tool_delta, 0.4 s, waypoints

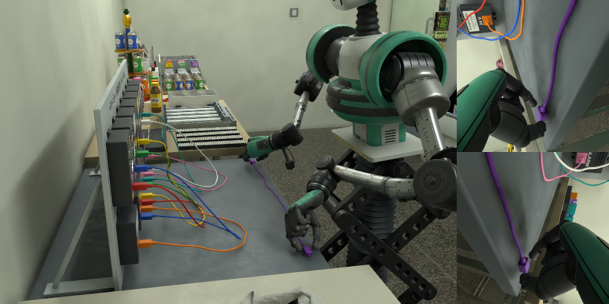R 86 556 1543, -13 62 77, -99 1 -16, 14, tips 15 26 124, 15 67 125, 6 43 74, -10 40 66, -21 39 59. L 182 556 924, 12 62 -78, 99 -1 15, 14, tips 15 -27 124, 15 -67 125, 6 -44 74, -10 -40 66, -21 -39 59. Base. Camera 1336, 0 32 95, 100 1 0

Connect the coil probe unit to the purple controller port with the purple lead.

R507500506500500500498t499502500i500499500m500500500r500500500l500500500 L508500506500500500499t501501500i500500500m500500500r500500500l500500500 B500500500
